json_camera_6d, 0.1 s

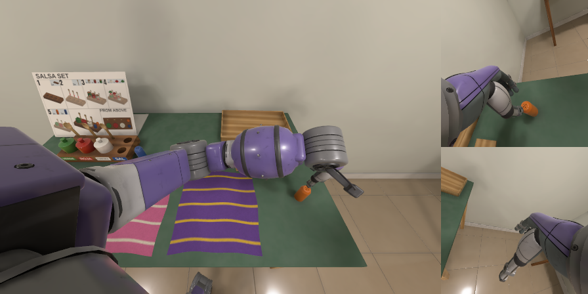R 571 105 204, 0 67 74, 47 -66 59, 96, tips 15 -12 123, 21 106 124, 4 106 125, -13 107 122. L 294 104 454, 0 67 74, -87 37 -34, 34, tips 15 -22 124, 24 -72 125, 6 -72 126, -10 -40 66. Base. Head 28 48. Camera 535, 0 -67 -74
{"right": {"position": [0.571, 0.105, 0.204], "rotation": [-0.882, -0.351, 0.315, 0.472, -0.656, 0.589], "gripper": 0.096, "thumb": [0.015, -0.012, 0.123], "index": [0.021, 0.106, 0.124], "middle": [0.004, 0.106, 0.125], "ring": [-0.013, 0.107, 0.122]}, "left": {"position": [0.294, 0.104, 0.454], "rotation": [0.499, 0.646, -0.578, -0.867, 0.369, -0.336], "gripper": 0.034, "thumb": [0.015, -0.022, 0.124], "index": [0.024, -0.072, 0.125], "middle": [0.006, -0.072, 0.126], "ring": [-0.010, -0.040, 0.066]}, "base": [0.000, 0.000, 0.000], "head": [0.490, 0.839]}

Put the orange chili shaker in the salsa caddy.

{"right": {"position": [0.571, 0.105, 0.204], "rotation": [-0.882, -0.352, 0.315, 0.472, -0.657, 0.588], "gripper": 0.096, "thumb": [0.015, -0.012, 0.123], "index": [0.021, 0.106, 0.124], "middle": [0.004, 0.106, 0.125], "ring": [-0.013, 0.107, 0.122]}, "left": {"position": [0.293, 0.114, 0.465], "rotation": [0.502, 0.642, -0.580, -0.865, 0.375, -0.333], "gripper": 0.034, "thumb": [0.015, -0.022, 0.124], "index": [0.024, -0.071, 0.125], "middle": [0.006, -0.071, 0.126], "ring": [-0.010, -0.040, 0.066]}, "base": [0.000, 0.000, 0.000], "head": [0.491, 0.838]}
